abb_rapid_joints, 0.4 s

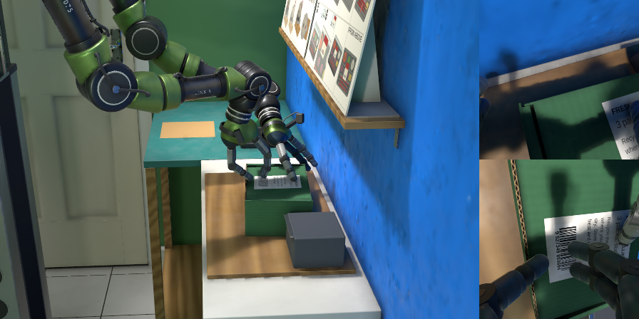R joints -27 15 75 10 -106 31, 516 -6 130, 35 -2 -93, 93 -4 35, 18, tips 0 -18 145, 12 17 147, -12 17 147. L joints -1 21 47 66 -73 28, 642 62 104, 53 -40 -75, -44 -88 16, 126, tips 0 78 144, 12 -74 147, -12 -74 146. Torso joints 795. Base. Camera 395 -1361 724, 6 92 -38, 100 -6 0
T_ROB_R: MoveAbsJ [-27.0,14.9,74.6,9.7,-106.2,30.8], vmax, fine, tool0;
T_ROB_R: g_MoveTo 18.2;
T_ROB_R: Set_thumb [0.0,-18.4,145.4];
T_ROB_R: Set_index [11.5,16.7,146.6];
T_ROB_R: Set_middle [-11.5,17.0,146.7];
T_ROB_L: MoveAbsJ [-0.9,21.2,47.3,65.8,-72.7,28.0], vmax, fine, tool0;
T_ROB_L: g_MoveTo 126.1;
T_ROB_L: Set_thumb [0.0,77.7,144.2];
T_ROB_L: Set_index [11.5,-74.1,146.6];
T_ROB_L: Set_middle [-11.5,-74.2,146.1];
Set_torso [794.6];
Set_base [0.0,0.0,0.0];

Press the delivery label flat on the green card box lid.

T_ROB_R: MoveAbsJ [-23.8,3.6,93.3,11.9,-106.1,31.9], vmax, fine, tool0;
T_ROB_R: g_MoveTo 61.9;
T_ROB_R: Set_thumb [0.0,-43.7,145.5];
T_ROB_R: Set_index [11.5,42.0,146.7];
T_ROB_R: Set_middle [-11.5,42.2,146.7];
T_ROB_L: MoveAbsJ [-2.0,19.1,53.4,60.2,-73.2,29.1], vmax, fine, tool0;
T_ROB_L: g_MoveTo 110.7;
T_ROB_L: Set_thumb [0.0,53.3,151.6];
T_ROB_L: Set_index [11.5,-74.0,146.7];
T_ROB_L: Set_middle [-11.5,-74.1,146.2];
Set_base [-0.2,0.0,0.0];
